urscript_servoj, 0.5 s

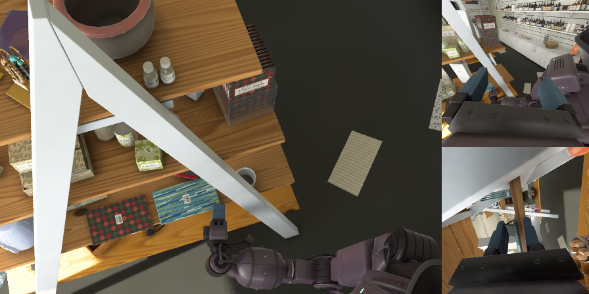R joints 54 -1 -9 86 -89 -88 -13, 733 -194 3, 45 -89 -1, 0 1 -100, 30. L joints 83 79 21 141 -62 49 12, 432 145 534, 20 -98 -7, -96 -19 -18, 94. Torso joints 86. Camera 513 198 1613, 18 -34 -92, -89 -46 0
servoj([0.9400, -0.0157, -0.1617, 1.5000, -1.5608, -1.5277, -0.2235]) # right
rq_move(173) # right
servoj([1.4402, 1.3737, 0.3750, 2.4677, -1.0908, 0.8608, 0.2073]) # left
rq_move(0) # left
set_torso([0.086])

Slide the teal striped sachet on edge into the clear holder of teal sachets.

servoj([0.9404, -0.0127, -0.1603, 1.4962, -1.5607, -1.5248, -0.2185]) # right
rq_move(255) # right
servoj([1.4387, 1.3729, 0.3739, 2.4679, -1.0918, 0.8606, 0.2067]) # left
